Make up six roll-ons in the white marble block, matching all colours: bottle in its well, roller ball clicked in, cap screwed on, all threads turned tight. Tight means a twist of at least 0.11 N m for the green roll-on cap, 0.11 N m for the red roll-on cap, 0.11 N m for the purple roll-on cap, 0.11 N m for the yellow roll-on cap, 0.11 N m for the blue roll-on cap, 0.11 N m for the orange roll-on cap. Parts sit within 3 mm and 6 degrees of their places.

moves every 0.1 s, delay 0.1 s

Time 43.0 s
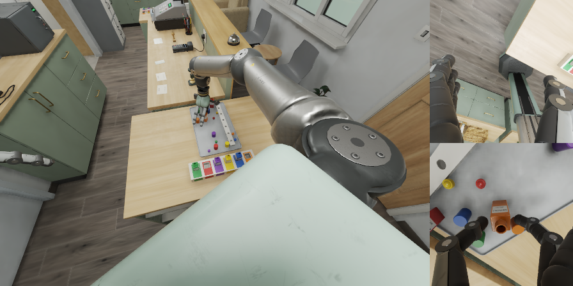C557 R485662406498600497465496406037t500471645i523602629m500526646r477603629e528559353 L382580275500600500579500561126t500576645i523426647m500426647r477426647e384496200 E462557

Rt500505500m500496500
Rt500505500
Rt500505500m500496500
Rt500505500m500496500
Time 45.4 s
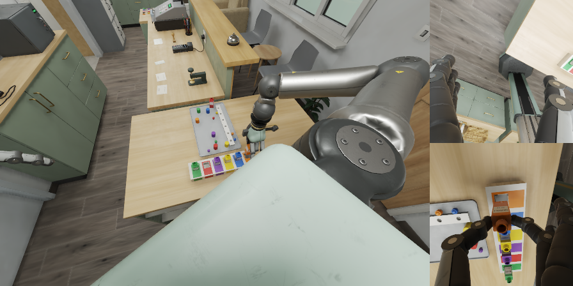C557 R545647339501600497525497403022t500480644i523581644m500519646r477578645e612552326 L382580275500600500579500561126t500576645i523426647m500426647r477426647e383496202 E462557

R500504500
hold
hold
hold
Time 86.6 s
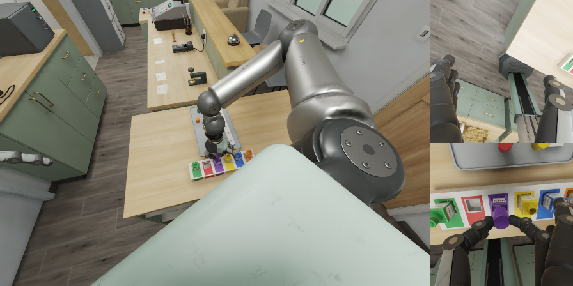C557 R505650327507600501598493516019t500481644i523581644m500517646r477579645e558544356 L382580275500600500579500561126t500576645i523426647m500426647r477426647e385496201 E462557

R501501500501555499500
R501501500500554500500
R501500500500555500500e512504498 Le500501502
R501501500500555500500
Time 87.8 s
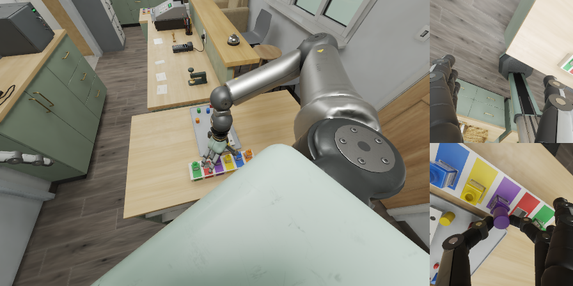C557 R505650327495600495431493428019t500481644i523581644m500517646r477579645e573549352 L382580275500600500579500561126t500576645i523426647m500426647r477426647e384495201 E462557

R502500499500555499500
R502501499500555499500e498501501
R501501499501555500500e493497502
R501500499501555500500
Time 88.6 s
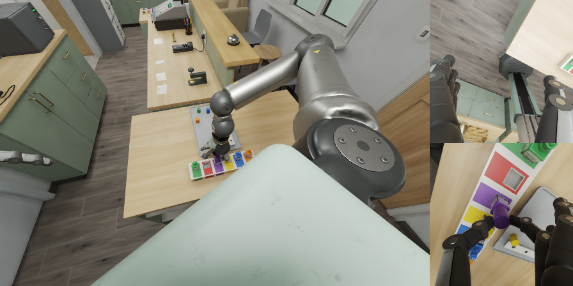C557 R505650328495600505427493568018t500481644i523581644m500517646r477579645e571550353 L382580275500600500579500561126t500576645i523426647m500426647r477426647e384496201 E462557

hold
R501500499500501500500
hold
hold
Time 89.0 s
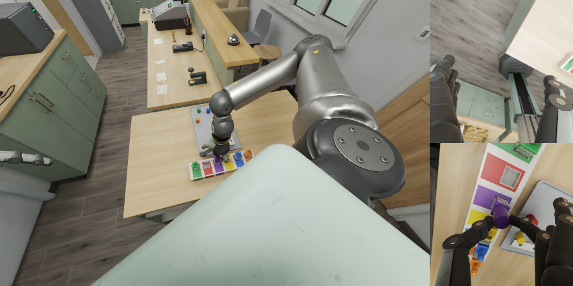C557 R505650327495600505433493574018t500481644i523581644m500517646r477579645e571551353 L382580275500600500579500561126t500576645i523426647m500426647r477426647e384496201 E462557

Rt500512495m500480492
R500499499t500504499m500493498
Rt500499500m500500501
R501499500500499500500m500501500
R501498499501494500500t500499500
R500497499502487501500m500501499
R500498499501474501500t500497499m500502499
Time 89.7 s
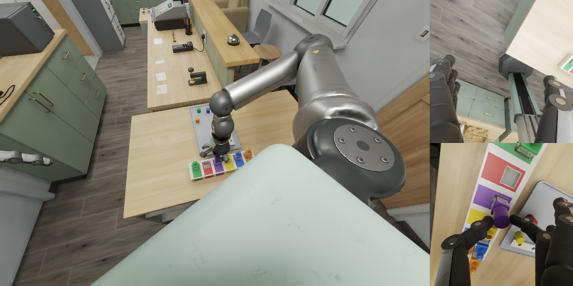C557 R506650327495600505431493572023t500479645i523581644m500519647r477579645e571550353 L382580275500600500579500561126t500576645i523426647m500426647r477426647e384496201 E462557

R500499499500462501500t500494499i500507496m500506499r500508496
R500499499500453501500t500494500i500512493r500513492e510497497
R501499500500448500500t500496500i500513492m500504500r500514492
R500499500500446500500t500498501i500511493r500512492
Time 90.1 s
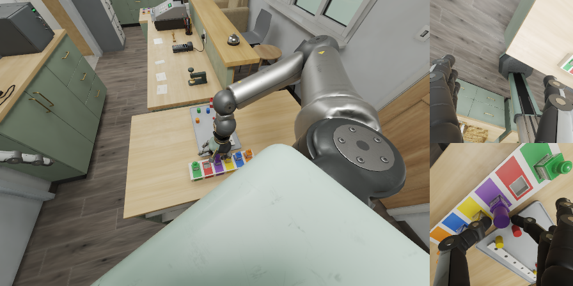C557 R505650327491600502404491525031t500475644i523586642m500524646r477585642e575550352 L382580275500600500579500561126t500576645i523426647m500426647r477426647e384496201 E462557

R500500499499444500500i500507495r500511492e500498500
R500500499499444501500i500506495r500506495
R500499500500444501500r500506494e493496503
R500499500500444501500i500505496r500504496
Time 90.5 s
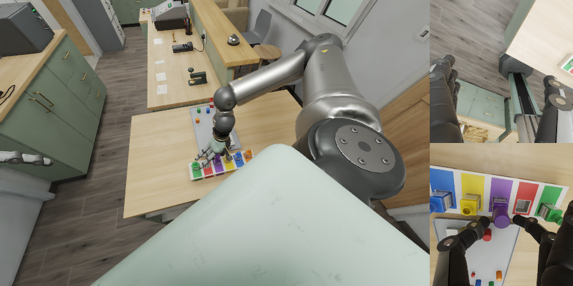C557 R505650327493600495417491445034t500473645i523597635m500525646r477598633e576549351 L382580275500600500579500561126t500576645i523426647m500426647r477426647e384496201 E462557

R500499499500444500500i500505496
R500499499500444500500e481494505
R499499500500445500500
R499499499500445501500
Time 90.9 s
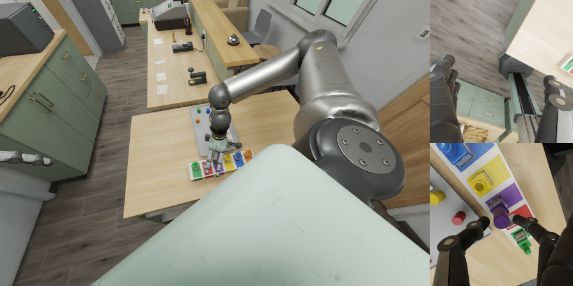C557 R505650327499600491486491401034t500473645i523602630m500525646r477602629e570547353 L382580275500600500579500561126t500576645i523426647m500426647r477426647e384496201 E462557

R500499498500445501500e482493504
R501499499500445500500
R500499499500445500500
R500500498500445501500
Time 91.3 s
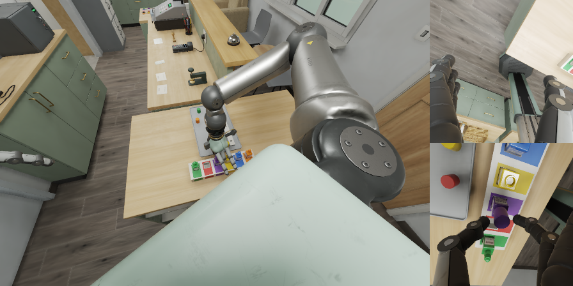C557 R505650327506600493565491424034t500473645i523602630m500525646r477602629e563545355 L382580275500600500579500561126t500576645i523426647m500426647r477426647e384496201 E462557

R500500498500445501500e485493502
R501499499500444500500
R501499499500445500500
R501499498500445501500
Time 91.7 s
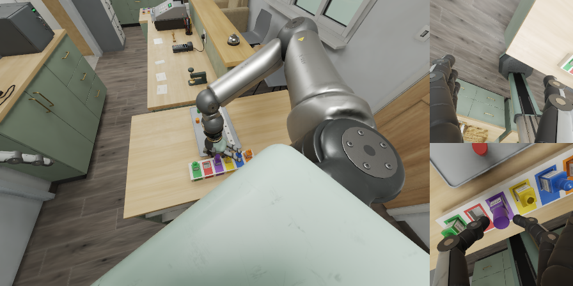C557 R505650327509600500600491498034t500473645i523602630m500525646r477602629e556542355 L382580275500600500579500561126t500576645i523426647m500426647r477426647e384496201 E462557

R501499498500445501500e497496500
R501500498500445500500
R501500499500445500500
R501499499500445500500e506498499
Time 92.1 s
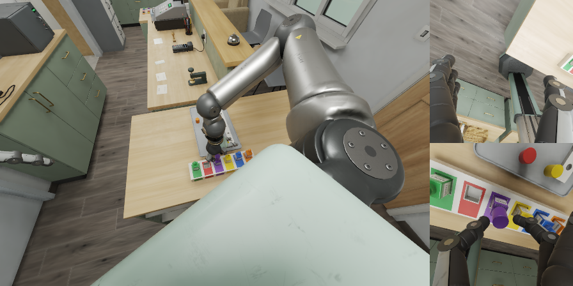C557 R505650327506600507567491574034t500473645i523602630m500525646r477602629e555541356 L382580275500600500579500561126t500576645i523426647m500426647r477426647e384496201 E462557

R501499499500447501500
R501499499499457501500e514506498
R502499499500470500500
R501500499500485500500
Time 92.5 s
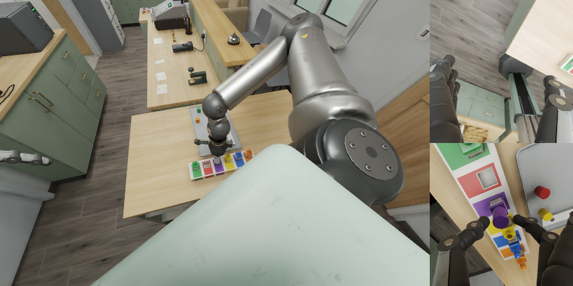C557 R505649327500600509497491600034t500473645i523602630m500525646r477602629e560541355 L382579275500600500579500561126t500576645i523426647m500426647r477426647e385495201 E462557

hold
hold
hold
R501500499t500502500m500499501
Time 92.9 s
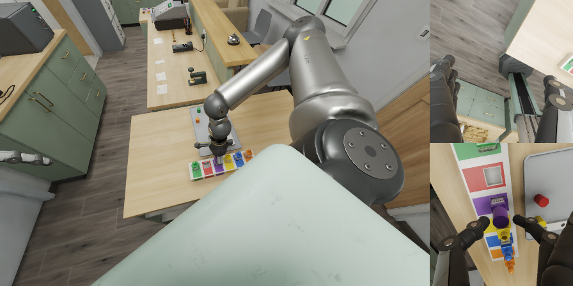C557 R505649327499600509483491598034t500473645i523602630m500525646r477602629e561542355 L382580275500600500579500561126t500576645i523426647m500426647r477426647e385495201 E462557

Rt500505500m500496501
R501500499t500505500
R500500499t500505500m500494500
Rt500505500m500494500
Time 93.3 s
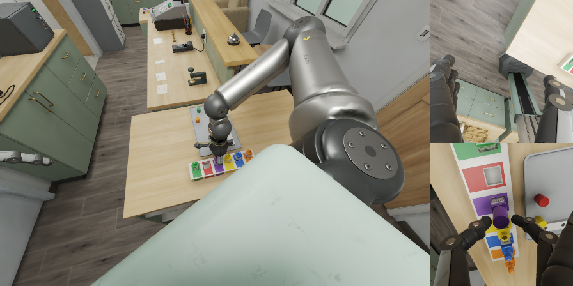C557 R505650327499600509484491598028t500477645i523602630m500522647r477602629e561542355 L382580275500600500579500561126t500576645i523426647m500426647r477426647e384495201 E462557

R500500499500502500500t500505500m500494500
R501500499500511500500t500505500m500494500
R501500499500524500500t500504499m500493498
R500500499500539500500t500510496i500498502m500484493r500497503
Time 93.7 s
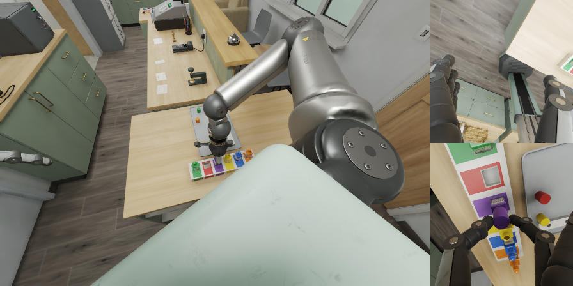C557 R505650327500600509496491600021t500480646i523602630m500518648r477602629e560542355 L382580275500600500579500561126t500576645i523426647m500426647r477426647e384495201 E462557

R500500500501551499500t500515493i500495504m500475488r500494505
R500500500501557499500t500517493i500492506m500474487
R500500500500558500500t500518493i500493506m500474488r500494505
R500500500500558500500i500494505r500494505e497502500
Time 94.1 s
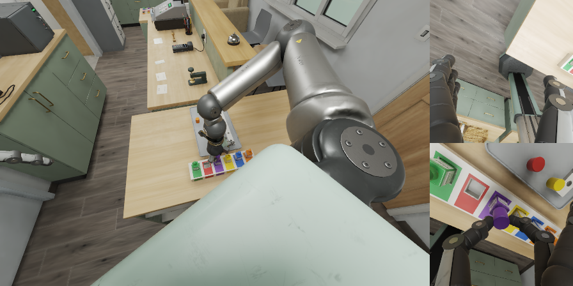C557 R505650327506600506567491574018t500481645i523596635m500517647r477597634e556544356 L382580275500600500579500561126t500576645i523426647m500426647r477426647e385495201 E462557

R501500499501558500500i500493504r500493505
R501500500501558500500i500494504r500493505
R501500500500558499500i500497502r500493504
R501499500500558499500i500501499r500493504e510503499
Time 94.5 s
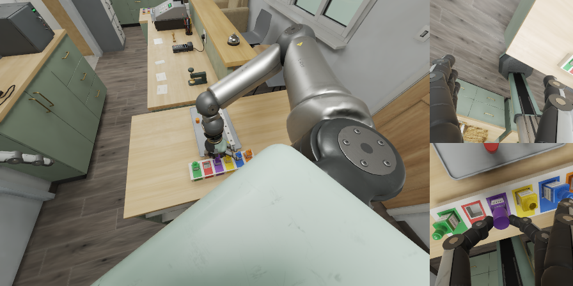C557 R505651327509600499599491494018t500481645i523586642m500517647r477590639e558546356 L382580275500600500579500561126t500576645i523426647m500426647r477426647e384496201 E462557

R501500500500558500500
R501500500501559500500r500494503
R501499499501558499500r500494503e514504497 Le500500504
R501500499500558500500
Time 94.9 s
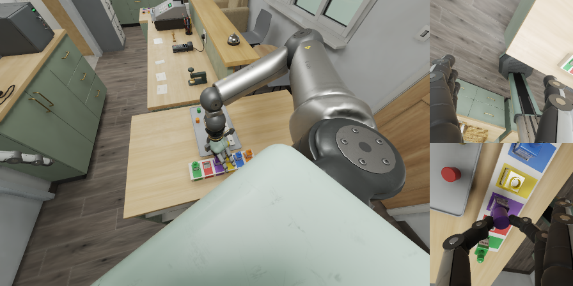C557 R505650327505600493558491419018t500481645i523584643m500517647r477583643e564548354 L382580275500600500579500561126t500576645i523426647m500426647r477426647e384496201 E462557

R501500499500558500500r500496502
R502499499500559500500e515503496
R501500499500558500500
R501500499500558499500
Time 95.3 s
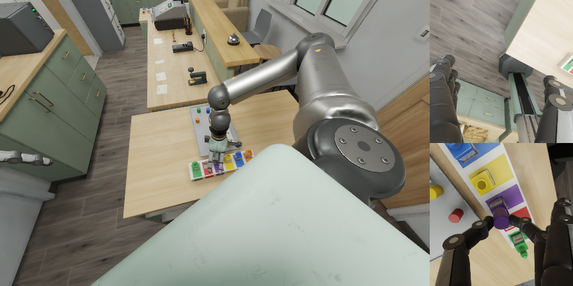C557 R505650327497600492474491404018t500481645i523584643m500517647r477579645e571549353 L382580275500600500579500561126t500576645i523426647m500426647r477426647e384495201 E462557

R501499499500558499500
R501500499500557500500e506502497
R501500498500558500500
R501499498500558500500
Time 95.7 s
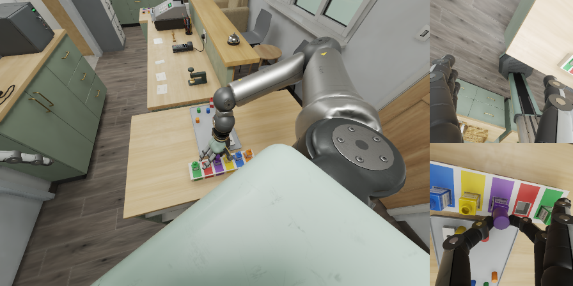C557 R505651327492600496409491459018t500481645i523584643m500517647r477578645e576552351 L382580275500600500579500561126t500576645i523426647m500426647r477426647e384496201 E462557

R501499498501559500500
R500500499501558499500e489501505
R500500498500555499500
R500499498500546500500
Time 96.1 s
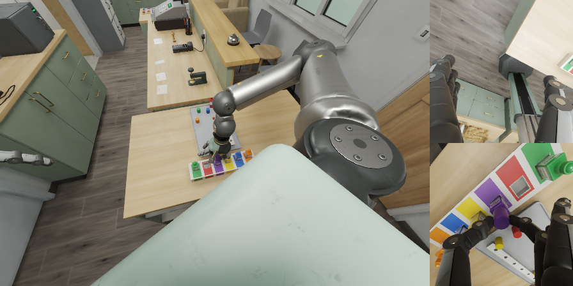C557 R505651327492600504410491544018t500481645i523584643m500517647r477578645e574553352 L382580275500600500579500561126t500576645i523426647m500426647r477426647e384496201 E462557

R501499499500532500500
R501499499500517500500
hold
hold
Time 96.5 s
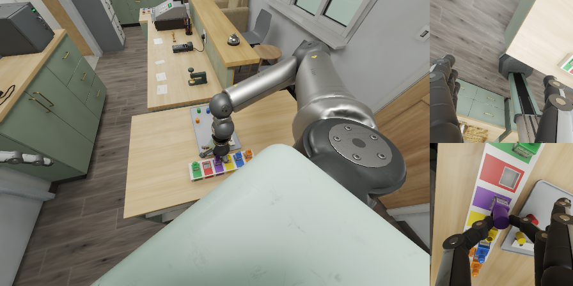C557 R505651327494600507435491576018t500481645i523584643m500517647r477578645e571554352 L382580275500600500579500561126t500576645i523426647m500426647r477426647e384496201 E462557

hold
R500499499t500513495i500504498m500480491
R500498499t500504499i500501499m500493498
Rt500499500i500500501m500501500
hold
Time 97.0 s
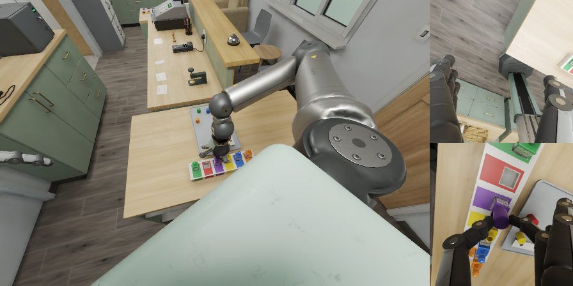C557 R505651327494600507435491576019t500481645i523585642m500517647r477578645e571554353 L382580275500600500579500561126t500576645i523426647m500426647r477426647e384496201 E462557

R501499499500495500500t500499500
R501498499500487500500m500500499e502495500
R500498499500474500500t500497500i500503498m500503500r500504498
R500499500500462501500t500493499i500508495m500507499r500511494
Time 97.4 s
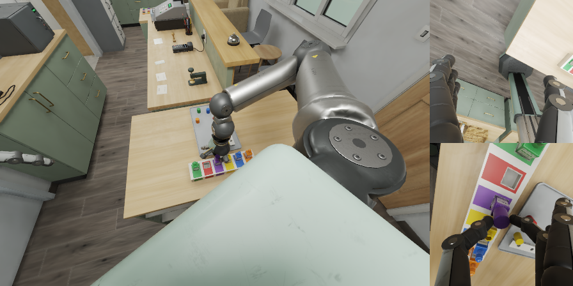C557 R505651327494600506428492569023t500479645i523583644m500519647r477578645e571553352 L382580275500600500579500561126t500576645i523426647m500426647r477426647e384496201 E462557

R501500500500454501500t500492500i500509494r500515491
R501499500500448500500t500495500i500514490m500504500r500515491
R500499499500446500500t500498500i500509493r500513491e503496500
R500499500500445501500r500510492
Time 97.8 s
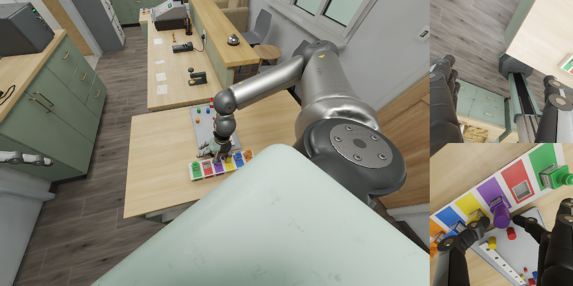C557 R505651327491600501401491509035t500473645i523590639m500525646r477591638e576553351 L382580275500600500579500561126t500576645i523426647m500426647r477426647e384496201 E462557

R500499500500444501500t500501500i500509493
R500499500500444500500i500510492r500504496e494495503
R500500499500445500500
R499499499500446500500i500504496r500502499
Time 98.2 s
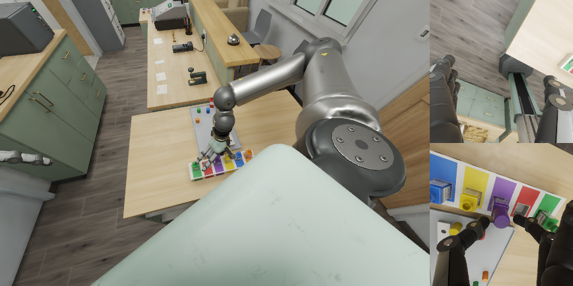C557 R505650327493600494427491432035t500473645i523597634m500526647r477601630e575551351 L382580275500600500579500561126t500576645i523426647m500426647r477426647e384496201 E462557

R500499499500446500500i500502498e484496505
R500499500500445500500
R500499499500445500500
R500499499500445501500e482493504
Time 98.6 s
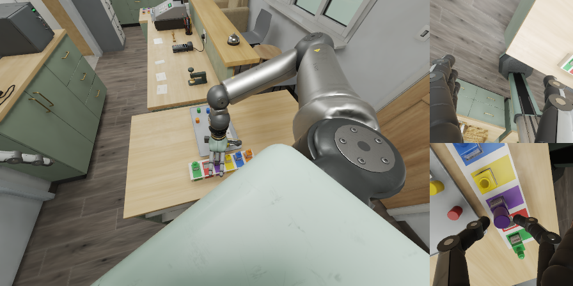C557 R505650327500600491502491400035t500473645i523602629m500526647r477603629e570549353 L382580275500600500579500561126t500576645i523426647m500426647r477426647e384496201 E462557

R500500499500445501500
R500500498500446500500
R500499498500446500500
R500499499500446500500e485494503
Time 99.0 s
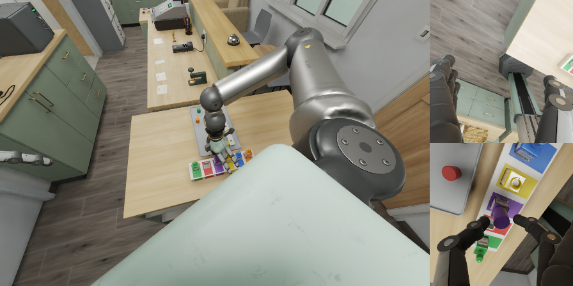C557 R505650327507600494576491435035t500473645i523603629m500526647r477603629e562547355 L382580275500600500579500561126t500576645i523426647m500426647r477426647e384496201 E462557

R501499499500445500500
R501499498500445500500
R501499498500446501500
R501499499500446501500e496496500
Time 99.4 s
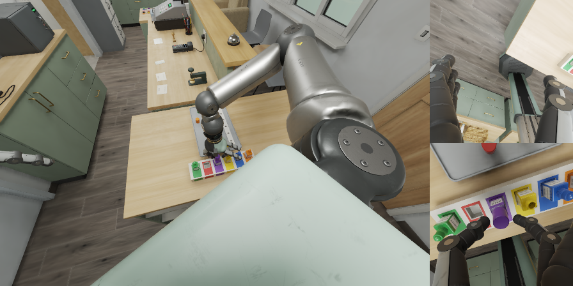C557 R505650327509600501599491513035t500473645i523603629m500526647r477603629e557546356 L382580275500600500579500561126t500576645i523426647m500426647r477426647e384496201 E462557

R501500499500446500500
R501500499500446500500
R501499498499446500500e504498499
R501499498499447500500
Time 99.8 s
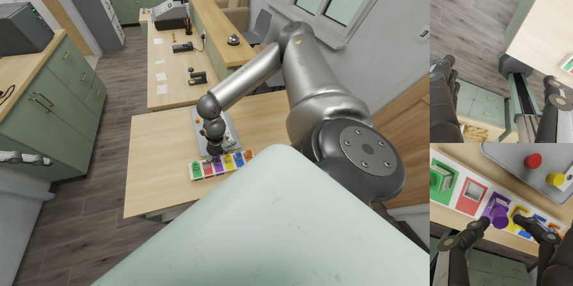C557 R505650327505600507557491582035t500473645i523603629m500526647r477603629e557545356 L382580275500600500579500561126t500576645i523426647m500426647r477426647e384496201 E462557

R501499499500457501500
R501499499500470501500e508498499
R501500499500484500500
hold
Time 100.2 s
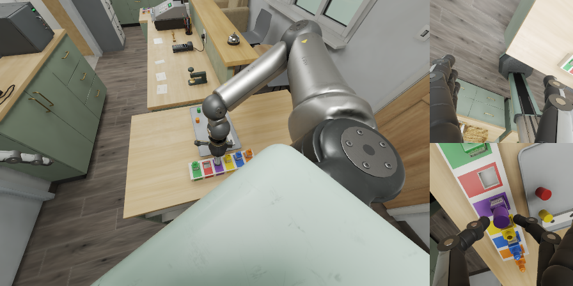C557 R505650327500600509496491600035t500473645i523603629m500526647r477603629e560544355 L382580275500600500579500561126t500576645i523426647m500426647r477426647e384496201 E462557

hold
hold
Rt500502500m500498500
R501500499t500505500m500494500
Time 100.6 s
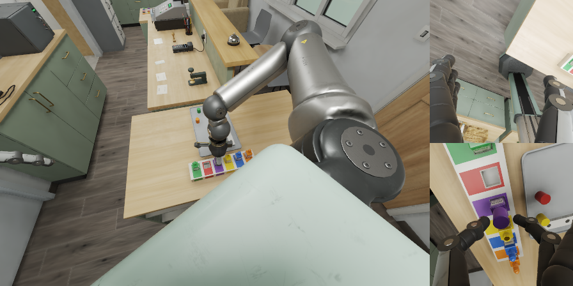C557 R505651327499600509492491599035t500473645i523603629m500526647r477603629e560544355 L382580275500600500579500561126t500576645i523426647m500426647r477426647e384496201 E462557

hold
R501500499t500505500m500494500
Rt500505500m500494500
R501499499500502500500t500505500m500494500
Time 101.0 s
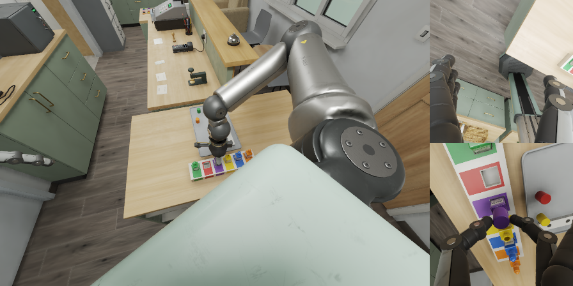C557 R505651327499600509492491599024t500478645i523603629m500520647r477603629e560544355 L382580275500600500579500561126t500576645i523426647m500426647r477426647e384496201 E462557

R501499499500511500500t500501500m500498499
R500500499500522500500t500506498i500497502m500489496r500499501
R500501499500537500500t500512495i500494505m500480491r500496504
R500500499501549500500t500517493i500494505m500474488r500494505e487501501
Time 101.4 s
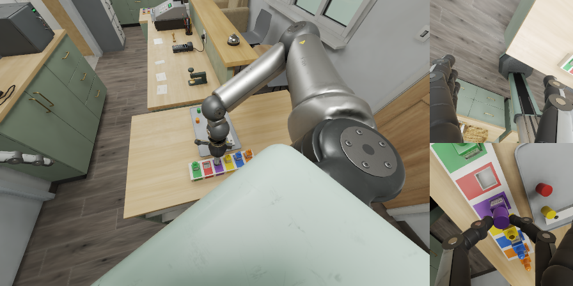C557 R505651327501600508516492598021t500480645i523601630m500518647r477602629e559544355 L382580275500600500579500561126t500576645i523426647m500426647r477426647e384496201 E462557

R499500500501554499500i500494505r500493506
R499499500500554500500i500494505m500474488r500494505
R500500500500555500500t500516494i500493505r500494505
R501500500500555500500i500493504r500493505e501502500
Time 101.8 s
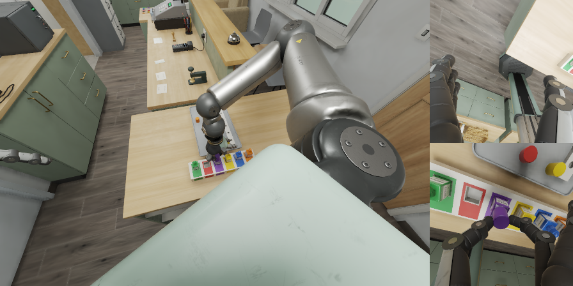C557 R505650327507600505583491556019t500481644i523594636m500517646r477596635e556544356 L382579275500600500579500561126t500576645i523426647m500426647r477426647e385495201 E462557

R501500500501554499500i500493504m500475489
R500500500501554499500i500493504
R500500500500555500500i500493504r500497502
R501500501500555500500i500493504r500497502e513503498 Le501500502
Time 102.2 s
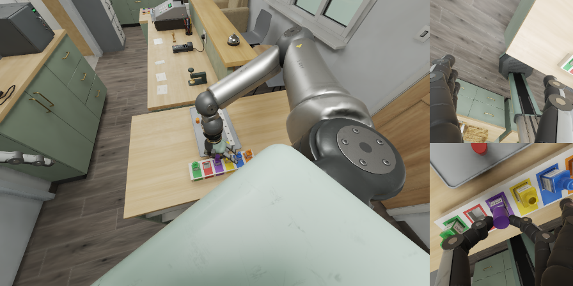C557 R505651327509600498597491476019t500481644i523586641m500517646r477590639e558547356 L382581275500600500579500561126t500576645i523426647m500426647r477426647e384496201 E462557

R502500500500554500500i500493504r500497502
R502500500501554500500
R502500500500554499500
R501500499500554499500e514504497
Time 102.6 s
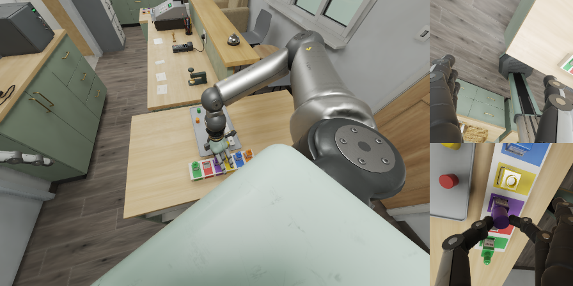C557 R505651327504600492548491413019t500481644i523579645m500517646r477587641e565549354 L382580275500600500579500561126t500576645i523426647m500426647r477426647e384496201 E462557

R501500499500548500500
R501500499500540500500
R502499499500534500500
R502500499500528500500e505500498
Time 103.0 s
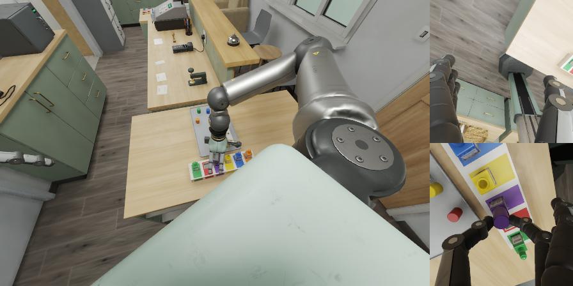C557 R505652327498600491482491402019t500481644i523578645m500517646r477587642e571552353 L382581275500600500579500561126t500576645i523426647m500426647r477426647e384496201 E462557

R501500499500525500500t500511496i500499500m500482493
R501499499500525500500t500509497m500484495
R501500499500525500500t500511496m500482493
R501500499500525499500t500507498m500488496
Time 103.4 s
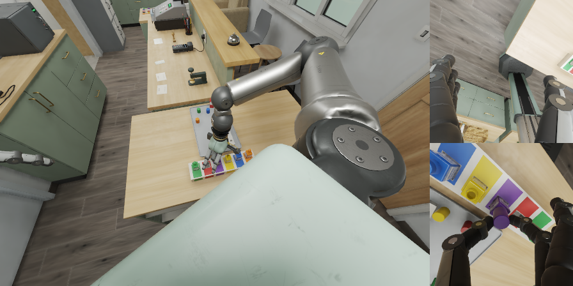C557 R505651327495600492445491417019t500481644i523577645m500518647r477587642e574551352 L382580275500600500579500561126t500576645i523426647m500426647r477426647e384496201 E462557

R501500499500525499500
R500500499501524500500
R501500499501524500500t500508497m500486495
R501500498500525500500t500510497m500484494e500499500
